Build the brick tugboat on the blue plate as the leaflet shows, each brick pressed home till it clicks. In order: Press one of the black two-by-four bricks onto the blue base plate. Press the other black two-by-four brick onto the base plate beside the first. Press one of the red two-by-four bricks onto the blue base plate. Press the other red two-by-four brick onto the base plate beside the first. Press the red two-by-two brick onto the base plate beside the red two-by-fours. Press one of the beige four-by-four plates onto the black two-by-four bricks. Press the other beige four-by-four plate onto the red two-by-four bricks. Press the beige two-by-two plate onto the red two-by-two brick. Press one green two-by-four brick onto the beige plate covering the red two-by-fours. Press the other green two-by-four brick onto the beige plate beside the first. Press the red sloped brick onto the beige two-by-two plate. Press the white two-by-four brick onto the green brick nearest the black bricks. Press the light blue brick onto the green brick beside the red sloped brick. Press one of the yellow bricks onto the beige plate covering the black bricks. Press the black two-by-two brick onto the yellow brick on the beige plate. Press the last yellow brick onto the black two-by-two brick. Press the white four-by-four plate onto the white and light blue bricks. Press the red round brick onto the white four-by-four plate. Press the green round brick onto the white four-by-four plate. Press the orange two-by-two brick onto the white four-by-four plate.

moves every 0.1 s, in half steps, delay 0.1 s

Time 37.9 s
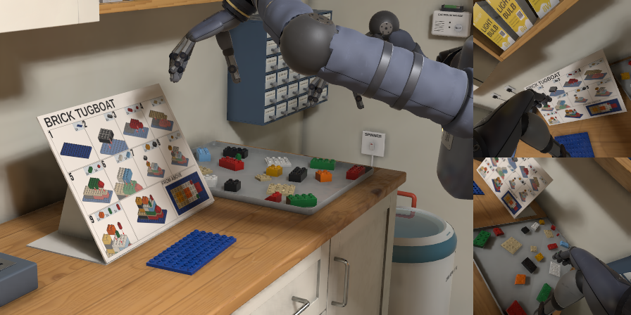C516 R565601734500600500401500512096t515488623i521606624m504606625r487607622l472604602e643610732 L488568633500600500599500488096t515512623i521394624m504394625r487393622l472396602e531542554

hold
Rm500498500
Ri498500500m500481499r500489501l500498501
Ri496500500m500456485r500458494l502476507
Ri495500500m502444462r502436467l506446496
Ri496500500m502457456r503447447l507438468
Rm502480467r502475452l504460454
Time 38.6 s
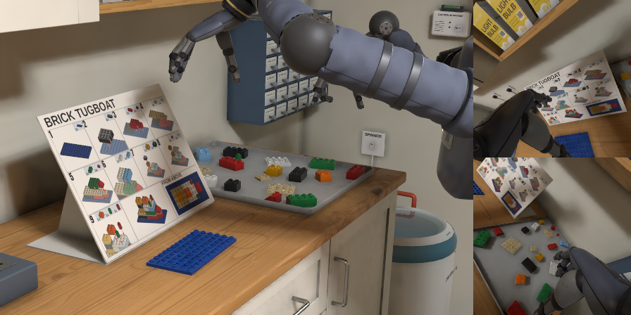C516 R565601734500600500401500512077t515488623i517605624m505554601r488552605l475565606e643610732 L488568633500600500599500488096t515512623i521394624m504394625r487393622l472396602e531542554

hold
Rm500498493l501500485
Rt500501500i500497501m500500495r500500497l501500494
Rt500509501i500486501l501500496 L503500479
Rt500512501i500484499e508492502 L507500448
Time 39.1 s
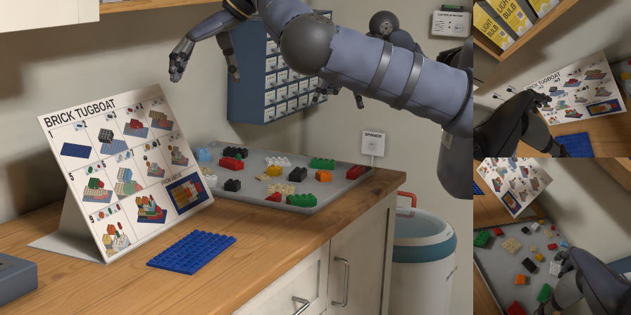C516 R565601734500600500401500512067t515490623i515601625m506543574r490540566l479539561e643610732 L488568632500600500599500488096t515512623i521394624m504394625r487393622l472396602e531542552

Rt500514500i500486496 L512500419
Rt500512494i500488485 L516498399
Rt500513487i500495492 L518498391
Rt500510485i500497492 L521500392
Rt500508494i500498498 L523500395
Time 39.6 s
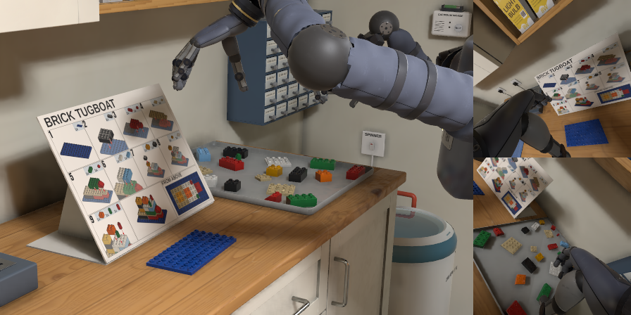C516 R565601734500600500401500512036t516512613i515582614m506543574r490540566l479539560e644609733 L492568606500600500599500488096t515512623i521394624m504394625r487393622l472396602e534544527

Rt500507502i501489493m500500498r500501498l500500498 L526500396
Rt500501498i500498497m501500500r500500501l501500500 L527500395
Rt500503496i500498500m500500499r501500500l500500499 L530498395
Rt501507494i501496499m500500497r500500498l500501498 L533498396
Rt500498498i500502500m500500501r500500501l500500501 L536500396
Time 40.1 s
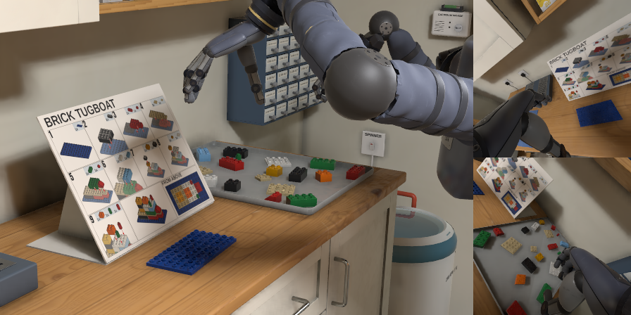C516 R565601734500600500401500512029t515517609i516577610m506543573r490540565l479539559e644609733 L499568580499600500599501488096t515512623i521394624m504394625r487393622l472396602e543548506

Rl500500501 L538500400
Rr500500502 L537500402
L535500414
L530500428
Rt500499500 L519500455
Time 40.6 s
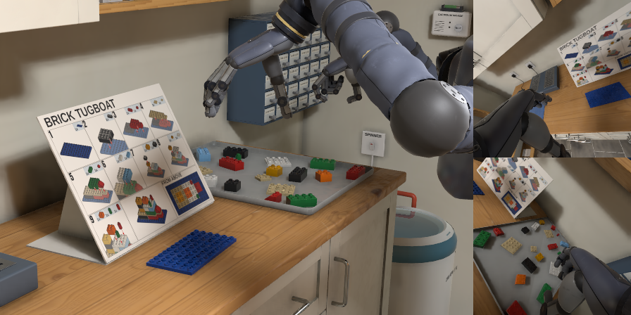C516 R565601734500600500401500512032t516515608i516579610m506543574r490540566l478539559e644609733 L509568554499600500599501488096t515512623i521394624m504394625r487393622l472396602e562555486

L506500484
L500500500
hold
hold
hold
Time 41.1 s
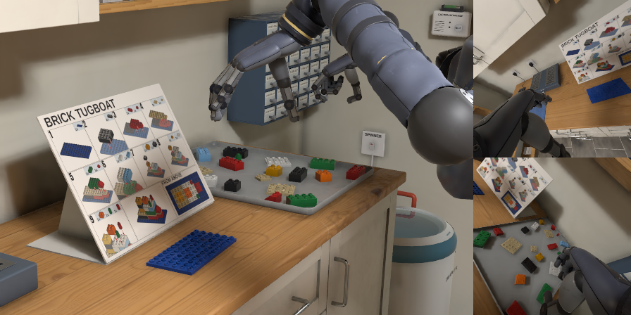C516 R565601734500600500401500512032t516514608i516579610m506543574r490540566l478539559e644609733 L511568551500600500599500488096t515512623i521394624m504394625r487393622l472396602e567557482

R502500499e507496496 Le505492497
R500502500e511492491 L500502500e508486495
R500502500e510490486 L500502500e508484495
Re513490482 Le507482493
Re513486480 Le510478494
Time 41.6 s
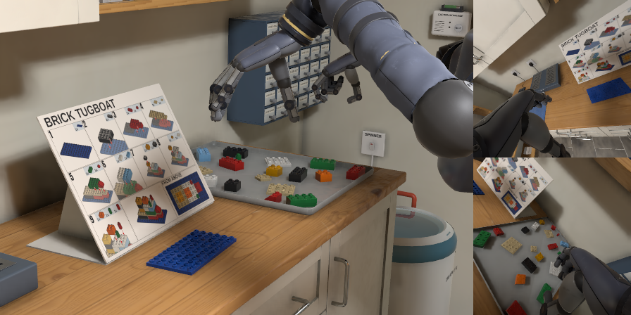C516 R565601734500600500401500512032t516514608i516579610m506543574r490540566l478539559e646608731 L511569550500600500599500488096t515512623i521394624m504394625r487393622l472396602e568554482

Re515484479 Le512476492
Re515482479 Le512474492
Re515482479 Le510474494
Re514482481 L500500500e508476495
R500500500e511484484 Le507480496
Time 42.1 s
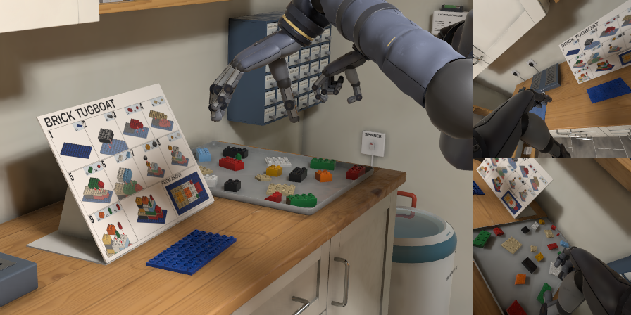C516 R565601734500600500401500512032t516514608i516579610m506543574r490540566l478539559e650603726 L511569550500600500599500488096t515512623i521394624m504394625r487393622l472396602e571548480

R500498500e509488487 L500498500e505484497
Re506490491 Le503488498
hold
hold
hold
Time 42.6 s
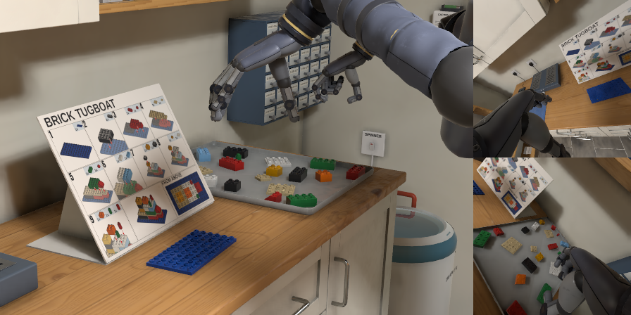C516 R565601734500600500401500512032t516514608i516579610m506543574r490540566l478539559e652600723 L511569550500600500599500488096t515512623i521394624m504394625r487393622l472396602e572544479

hold
B500500502
B500500512
B500500529
R499498498 L501500497 B500500546
R498498497 L501500495 B500500558
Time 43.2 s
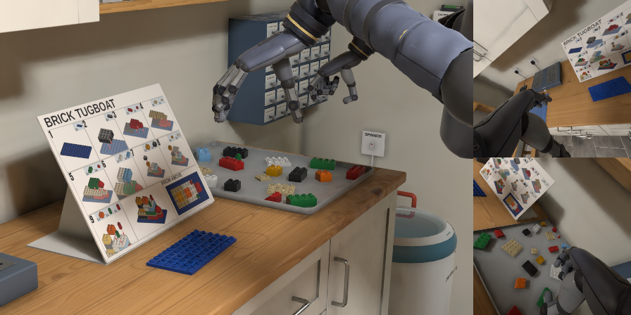C516 R561601731500600500400500508032t516514608i516579610m506543574r490540566l478539559e647600723 L513568546500600500600500491096t515512623i521394624m504394625r487393622l472396602e577544477

L502500495 B500500564
B500500564
R500500500 B500500558
B500500548
R501500502 B500500533
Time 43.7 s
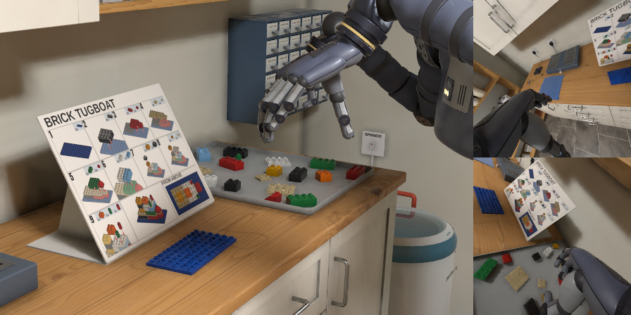C516 R534601711500600500401500486032t516514608i516579610m506543574r490540566l478539559e620600724 L530568519500600500599500514096t515512623i521394624m504394625r487393622l472396602e608544467

B500500515
R503500503 L497500503
hold
hold
hold
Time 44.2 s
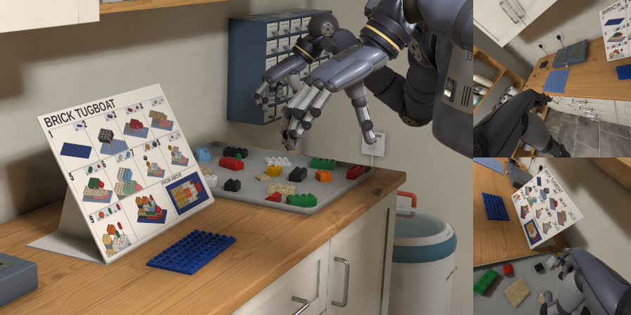C516 R528601705500600500402500480032t516514608i516579610m506543574r490540566l478539559e613600722 L535568514500600500598500520096t515512623i521394624m504394625r487393622l472396602e616544466

hold
E499500
E486499
E461497
E434494
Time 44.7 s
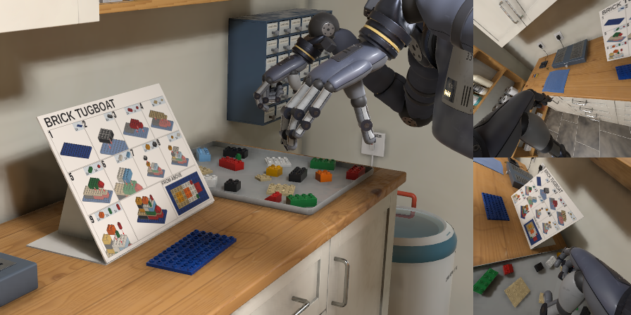C516 R528601705500600500402500480032t516514608i516579610m506543574r490540566l478539559e613600722 L535568514500600500598500520096t515512623i521394624m504394625r487393622l472396602e616544466

E422493
E432494
hold
hold
hold
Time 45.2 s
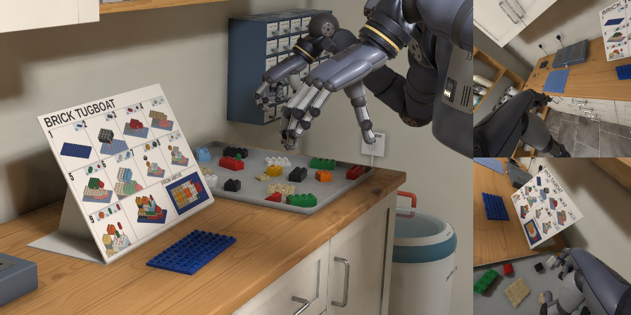C516 R528601705500600500402500480032t516514608i516579610m506543574r490540566l478539559e613600722 L535568514500600500598500520096t515512623i521394624m504394625r487393622l472396602e616544466

hold
hold
hold
hold
R491504533500508500500
R479508568500514500500
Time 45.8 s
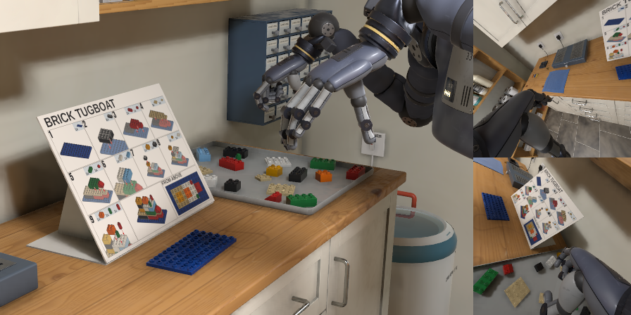C516 R528601706500600500402500480032t516514608i516579610m506543574r490540566l478539559e613600722 L535568514500600500598500520096t515512623i521394624m504394625r487393622l472396602e616544466

R471510591500520500500
R468512601500522500500
R467512606500524500500
R467512606501524502500
R469512605503524500500
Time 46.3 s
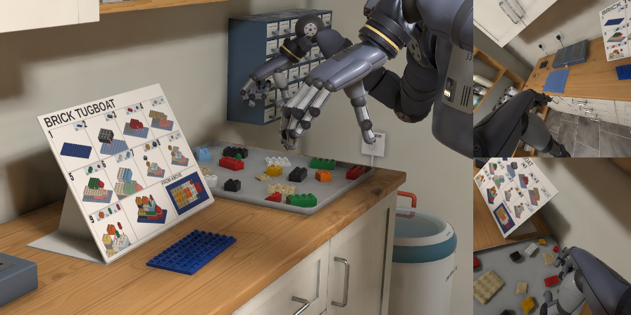C516 R520604732500600499400500500032t516514608i516579610m506543574r490540566l478539559e610598724 L535568514500600500598500520096t515512623i521394624m504394625r487393622l472396602e616544466

R469514605503524500500
R467514606501524502500
R467512609501524502500
R467512606502524499500
R468512601503522500500
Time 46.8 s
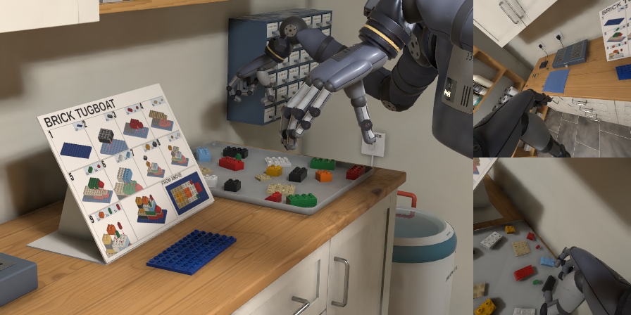C516 R511608761500600499402500522032t516514608i516579610m506543574r490540566l478539559e602592728 L535568514500600500598500520096t515512623i521394624m504394625r487393622l472396602e616544466

R474512584503518500500e470462516
R480512563501514502500
R490506534501508502500
hold
hold
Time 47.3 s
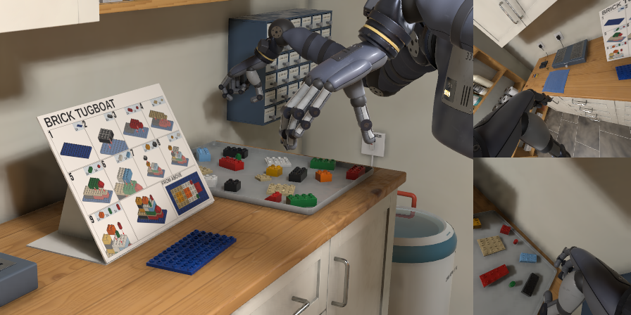C516 R506610778500600499406500534032t516514608i516579610m506543574r490540566l478539559e594584732 L535568514500600500598500520096t515512623i521394624m504394625r487393622l472396602e616544466

hold
hold
hold
R493532505
R490566510
R489590512
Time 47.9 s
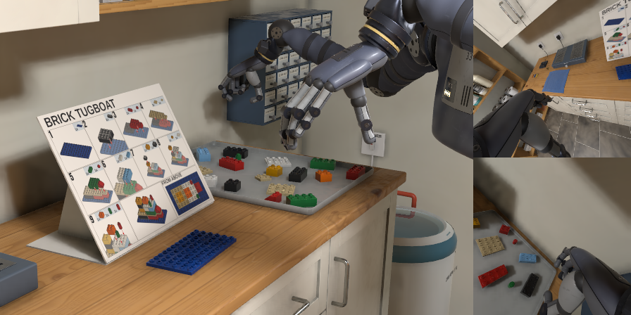C516 R505613778500600500406500534032t516514608i516579610m506543574r490540566l478539559e594584732 L535568514500600500598500520096t515512623i521394624m504394625r487393622l472396602e616544466

R488596514
R491586511
R495564506
R498534501
R500510500
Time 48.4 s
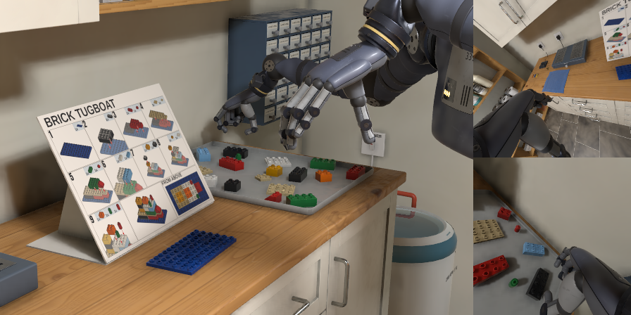C516 R503635781500600500406500534032t516514608i516579610m506543574r490540566l478539559e590590728 L535568514500600500598500520096t515512623i521394624m504394625r487393622l472396602e616544466

hold
hold
R502520499
R503538498
R502542499500502500500
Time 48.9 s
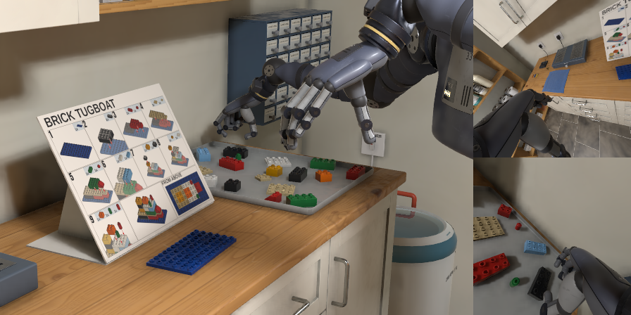C516 R503640781500600500406500534032t516514608i516579610m506543574r490540566l478539559e590592727 L535568514500600500598500520096t515512623i521394624m504394625r487393622l472396602e616544466

R500534500
R500518500
R502506499
Ri500501500
hold
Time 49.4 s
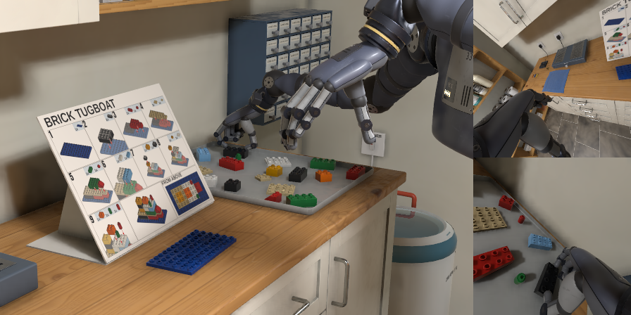C516 R503645781500600500406500535033t516514608i516579609m506543574r490540566l478539559e589593726 L535568514500600500598500520096t515512623i521394624m504394625r487393622l472396602e616544466

Rt500504498i500496498
Rt501505498i501495498
Ri500500499
Rt500503500i501495500m500500499r500500499
Rt499507499i501490498m500500497r500500497l501500497
Rt500511499i502486497
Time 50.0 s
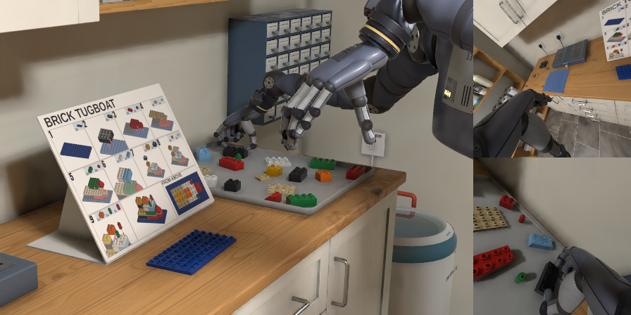C516 R503645781500600500406500535031t517516608i516580608m506543574r490540566l478539559e589593726 L535568514500600500598500520096t515512623i521394624m504394625r487393622l472396602e616544466

Rm500500497r500500497
Rt501511498m500500497r500500497l501500498
Rm500500497l501500498
Rm500500497r500500497l500500498
Rm500500497r500500497l500500498
hold
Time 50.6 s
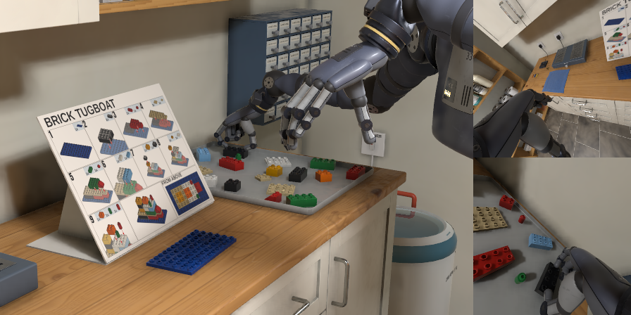C516 R503645781500600500406500535030t516516608i516578608m506544568r490540561l479539555e589593726 L535568514500600500598500520096t515512623i521394624m504394625r487393622l472396602e616544466

Rm500500497r500501497l500501498
R500496500
R501468494500498500500
R504440485500496500500t500511497m500501498r499501499l500501499
R512442450500488500500
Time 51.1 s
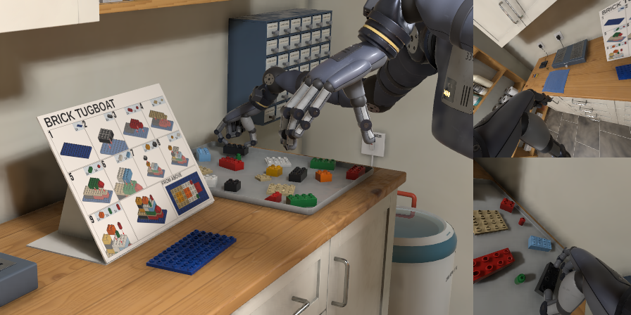C516 R503639779500600500406500533030t516516608i516578608m506544564r490541557l479541552e591592727 L535568514500600500598500520096t515512623i521394624m504394625r487393622l472396602e616544466

R521464415500480500500
R524484395500476500500r500501499l500501499
R521496390500476500500
R517502388498474501500e548522486
R514502388497474500500e540518487
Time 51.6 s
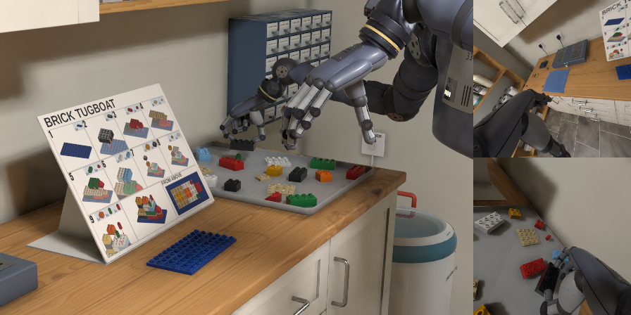C516 R508634756500600501401500516030t516516608i516578608m506545563r490542556l478542551e604598725 L535568514500600500598500520096t515512623i521394624m504394625r487393622l472396602e616544466

R511502387499474498500
R506502386499472498500
R501500387497472500500
R500500388497472500500
R497502387498474501500
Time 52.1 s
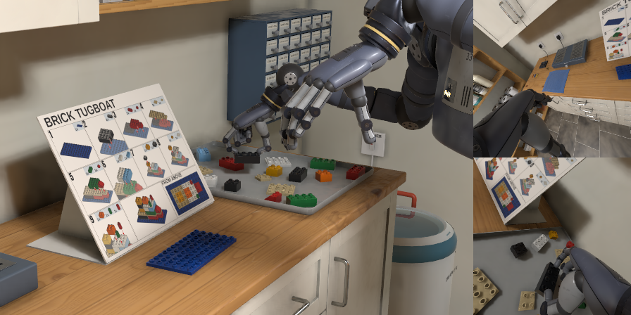C516 R510634725500600501400500490030t516516608i516578608m506545563r490542556l478542551e611602721 L535568514500600500598500520096t515512623i521394624m504394625r487393622l472396602e616544466

R492502388498474501500
R490500388498474501500
R486500390500472500500
R483500389499472498500
R479500390497474500500
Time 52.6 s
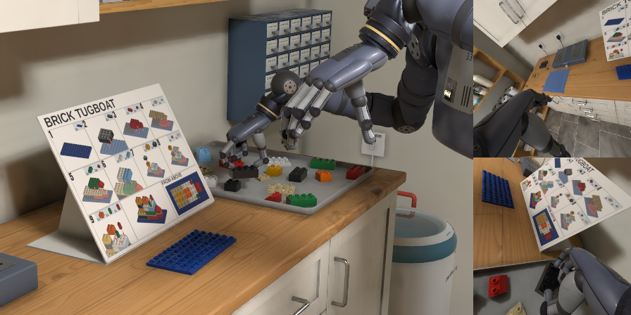C516 R508635695500600501406500466030t516516608i516578608m506545563r490542556l478542551e607604720 L535568514500600500598500520096t515512623i521394624m504394625r487393622l472396602e616544466

R477500391498474501500
R476500392500474500500
R473500392500474500500e431518468
R470500391498474501500e430524456
R469500393497472500500e427522448
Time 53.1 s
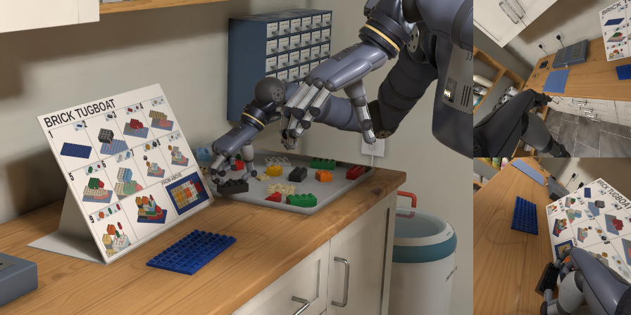C516 R501635665500600501417501444030t516516608i516578608m506545563r490542556l478542551e590606716 L535568514500600500598500520096t515512623i521394624m504394625r487393622l472396602e616544466

R467500394497472500500
R464500393498474501500
R462500394498474501500
R461498396500474500500
R459498397500474500500
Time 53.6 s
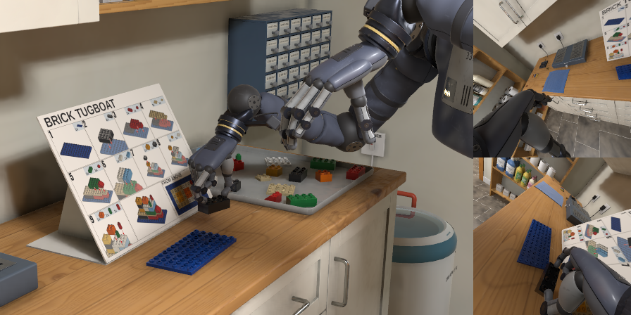C516 R490635633501600500436501423030t516516608i516578608m506545563r490542556l478542551e565611695 L535568514500600500598500520096t515512623i521394624m504394625r487393622l472396602e616544466

R458500398498476501500
R458502398498476501500
R457504401498474501500
R458508405498476501500
R468524430500484503500
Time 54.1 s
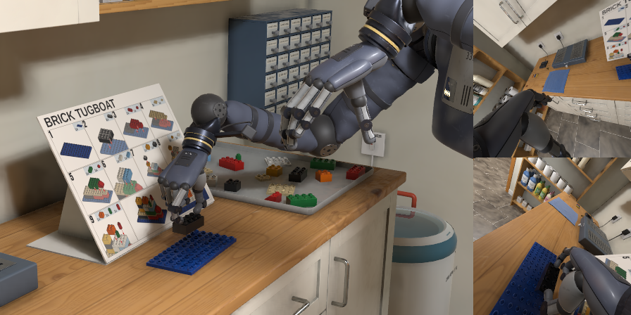C516 R479636608501600500455501411030t516516608i516578608m506545563r490542556l478542551e551608678 L535568514500600500598500520096t515512623i521394624m504394625r487393622l472396602e616544466

R480534458500490503500
R491526484
hold
R502502503500500500500
R501500502
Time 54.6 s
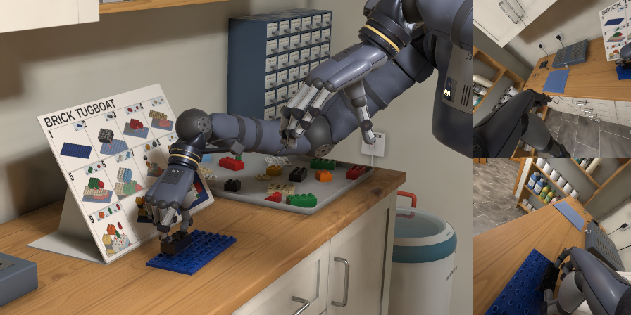C516 R475641600500600500461500408030t516516608i516578608m506545563r490542556l478542551e546606668 L535568514500600500598500520096t515512623i521394624m504394625r487393622l472396602e616544466

hold
R499500498
R498506490
R496510481
R497512485
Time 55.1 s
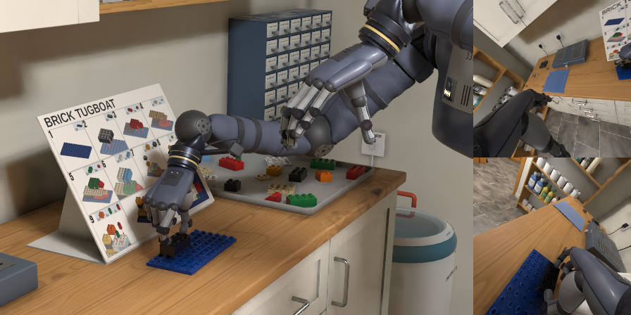C516 R475642598500600500461500408030t516516608i516578608m506545563r490542556l478542551e546606667 L535568514500600500598500520096t515512623i521394624m504394625r487393622l472396602e616544466

R498512494
hold
hold
hold
hold
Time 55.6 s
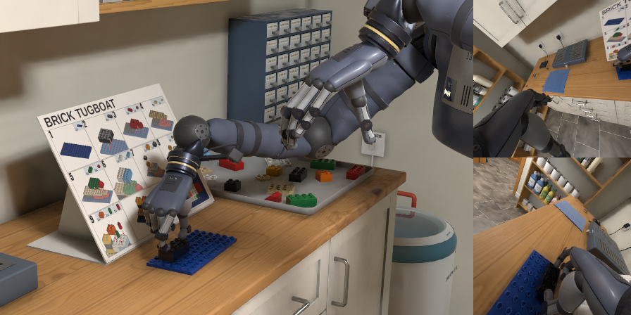C516 R475644597500600500461500408030t516516608i516578608m506545563r490542556l478542551e545606665 L535568514500600500598500520096t515512623i521394624m504394625r487393622l472396602e616544466

hold
R501512502502500499500t500509498i501491498r500501500
R501522502503500498500t500503499i500497499
R504532502505500497500t500499501i500500501r500499500
R502540503505500497500r500499500
R502544503505500497500i500500502
R503544505
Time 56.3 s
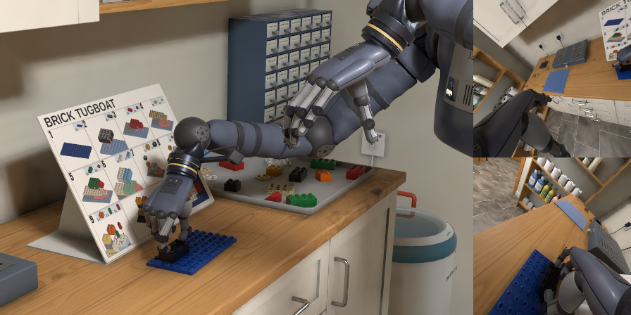C516 R475645597500600501460501408031t516516607i516578607m506545563r490542556l478542551e545606664 L536568514500600500598500520096t515512623i521394624m504394625r487393622l472396602e616544466

R505546504
Rt500500502i500500503
Ri500500504
hold
Rt500499503i500500505
hold
Rt500500503
R503538505502498496500t500500503i499502505
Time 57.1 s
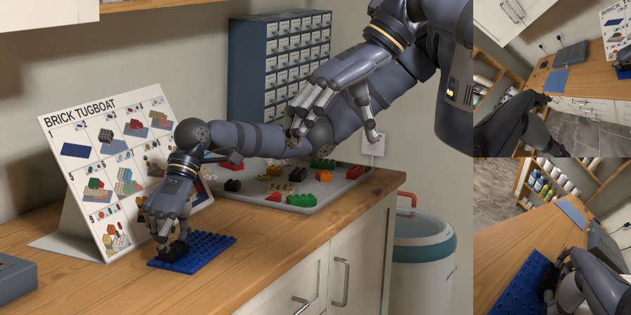C516 R475645597499600501460501408031t516515607i516577608m506545563r490542556l478542551e545606664 L536568514500600500598500520096t515512623i521394624m504394625r487393622l472396602e616544466

R503530505500498497500
R503522505500500497500t500501503
R502514503500500497500
R501500502i500503503
R501486502
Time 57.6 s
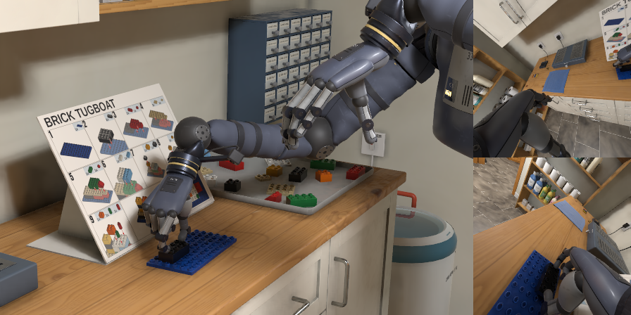C516 R475644597500600500460500408030t516516610i515578611m506545563r490542556l478542551e546606665 L535568514500600500598500520096t515512623i521394624m504394625r487393622l472396602e616544466

R500486500t500497501i500503502m500499511r500499510l501497509
Rt500501500i500498499m500499510r500499509l501497508
Rt500504498i501494497m500500506r500500505l501499504
R500498500t500500499i499500500m500500503r500500503l500500502
Rt500502499i500498500m499500500r500500501l501500500
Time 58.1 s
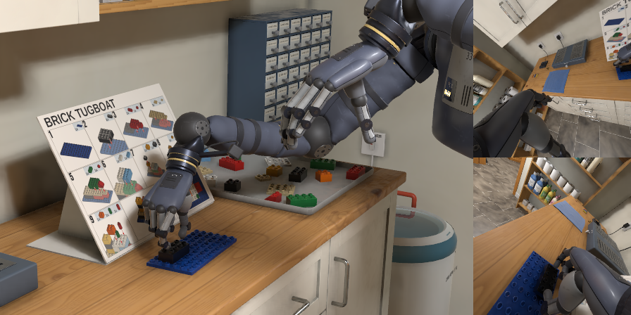C516 R475642597500600500461501408027t516518610i516576611m506544572r490541564l479540557e545606665 L535568514500600500598500520096t515512623i521394624m504394625r487393622l472396602e616544466

Rt499497501i499503500m500500502r500499502l500499502
R505490511t500498498i500501496r500500501l500500501
R514472527t500499500i500501500
R527468552t500504499i500496500m500500497r500500498l500501498
R540480577498498501500t500499499i500501499m500500501r499500500l500500501
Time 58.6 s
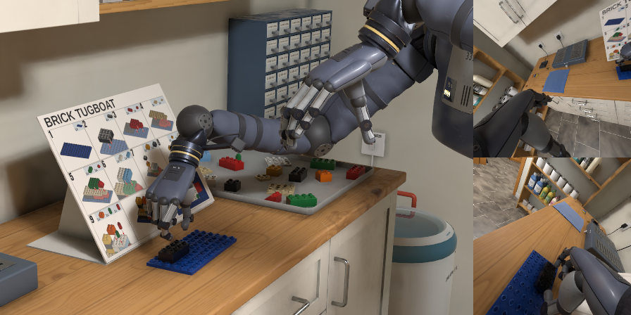C516 R477638601500600500460500408031t516516609i515578610m506544574r490540566l479539559e546606668 L535568514500600500598500520096t515512623i521394624m504394625r487393622l472396602e616544466

R546492593r500500501l500500501
R548498596m500500502
R548500596e552510578
R549498595500498497500
R549498595
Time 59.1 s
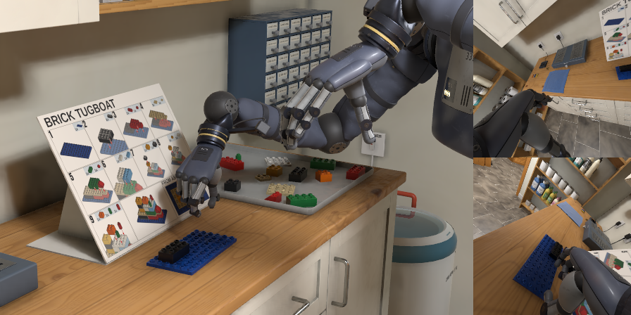C516 R489636626499600500461499408032t516515608i516579609m506544574r490540566l478539560e558609689 L535568514500600500598500520096t515512623i521394624m504394625r487393622l472396602e616544466

R547498594
R548500596500498500500
R548498596
R547498594
R547498594e566470559
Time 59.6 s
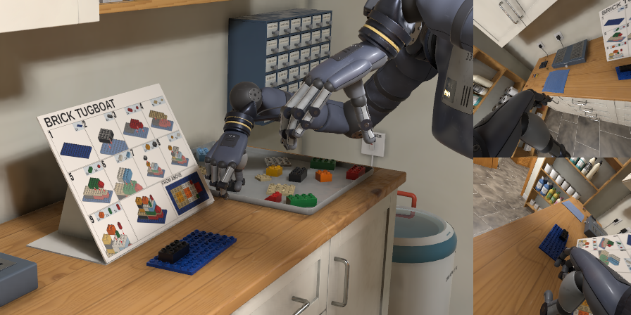C516 R504635654499600500463499407032t516515608i516579609m506544574r490540566l478539560e578604714 L535568514500600500598500520096t515512623i521394624m504394625r487393622l472396602e616544466

R548498596502498499500e568468552
R549498595
R548500593
R547500594
R548498596500498497500
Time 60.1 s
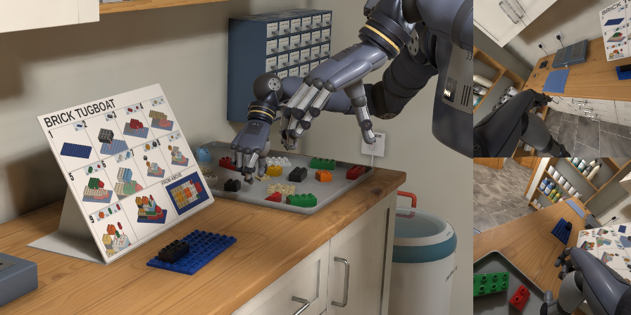C516 R517635680499600500464499407032t516515608i516579609m506544574r490540566l478539560e598595726 L535568514500600500598500520096t515512623i521394624m504394625r487393622l472396602e616544466

R548498596
R548500596
R548500596502498499500
R549500595
R549500595
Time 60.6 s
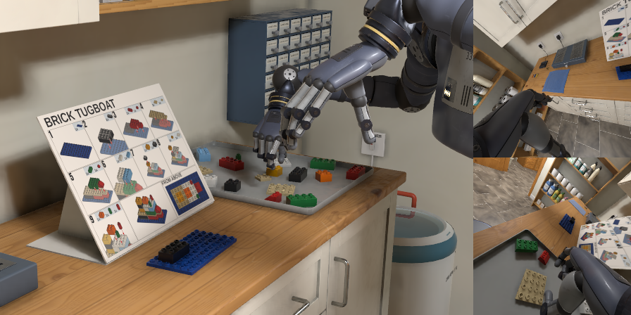C516 R530634706499600500465500406032t516515608i516579609m506544574r490540567l478539560e613592728 L535568514500600500598500520096t515512623i521394624m504394625r487393622l472396602e616544466

R548500596
R547502594
R542508581499498498500
R534518562
R520518539
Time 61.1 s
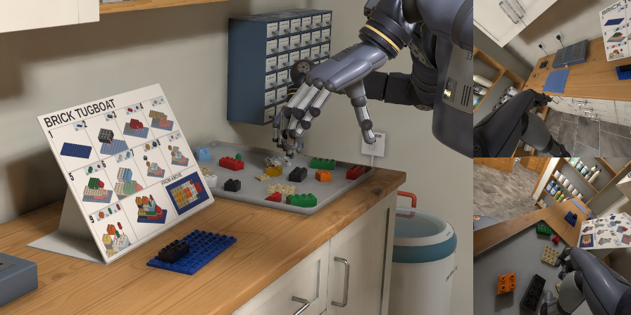C516 R542635728499600499466499406032t516515608i516579609m506544574r490540567l478539560e620591728 L535568514500600500598500520096t515512623i521394624m504394625r487393622l472396602e616544466

R507510517502500499500
hold
hold
hold
R500520497
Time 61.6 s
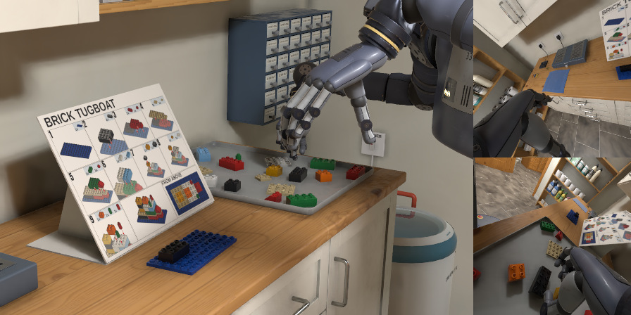C516 R543636731500600500466500406032t516515608i516579609m506544574r490540567l478539560e620591728 L535568514500600500598500520096t515512623i521394624m504394625r487393622l472396602e616544466

R499540496
R500544497502502499500
R499536498
R500522500500500500500
hold
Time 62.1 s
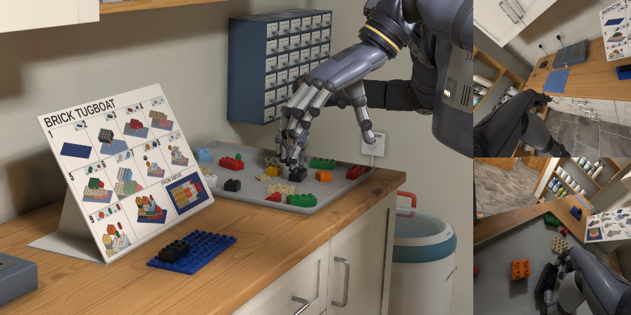C516 R542645730500600500466501406032t516515608i516579608m506544574r490540567l478539560e620593726 L535568514500600500598500520096t515512623i521394624m504394625r487393622l472396602e616544466

hold
hold
Rt501503499i501495500
Rt501505499
Rt500501500i500499500
Rt499504500i500495499m500500499r500500499l501500499
